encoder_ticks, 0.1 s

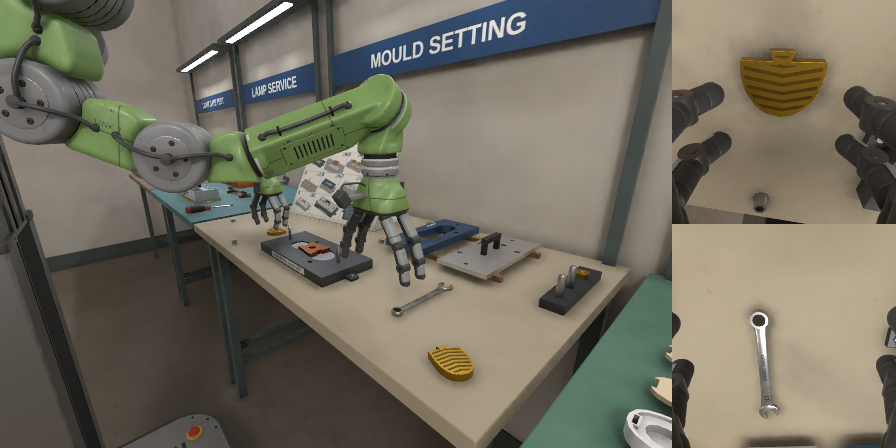R joints 30 -21 73 55 128 138 8, 425 -396 101, 0 0 -100, 0 100 0, 126, tips 18 -74 147, 18 74 147, -18 74 147, -18 -74 147. L joints -6 -15 58 60 134 129 -116, 480 153 45, 0 0 -100, 24 -97 0, 75, tips 18 45 146, 18 -46 147, -18 -45 146, -18 45 146. Torso joints 760. Base. Camera 60 -765 325, 57 77 -29, 80 -60 -3
2389,1808,2884,2678,3503,3613,2138,126,18,-74,147,18,74,147,-18,74,147,-18,-74,147,1976,1872,2708,2734,3569,3516,724,75,18,45,146,18,-46,147,-18,-45,146,-18,45,146,760,0,0,2048

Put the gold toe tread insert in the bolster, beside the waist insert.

2389,1809,2884,2677,3503,3613,2138,126,18,-74,147,18,74,147,-18,74,147,-18,-74,147,1978,1884,2676,2732,3592,3479,745,75,18,45,146,18,-46,147,-18,-44,146,-18,45,146,760,0,0,2048
